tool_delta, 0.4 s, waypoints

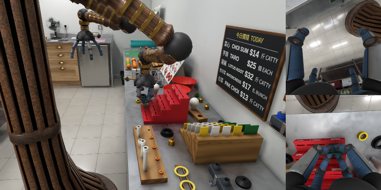R 22 530 1146, 1 100 0, 67 0 75, 4, tips 0 -11 179, 12 -1 178, 0 13 178, -13 1 178. L -414 325 1502, 0 100 0, 50 0 -87, 195, tips 0 110 179, 110 0 179, 0 -110 179, -110 0 179. Base. Camera 602, 1 39 92, 100 -2 0

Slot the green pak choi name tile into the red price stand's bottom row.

R501500515500500500496t502515491i486502492m505484491r516492490 L500500500500500500500 B500500500
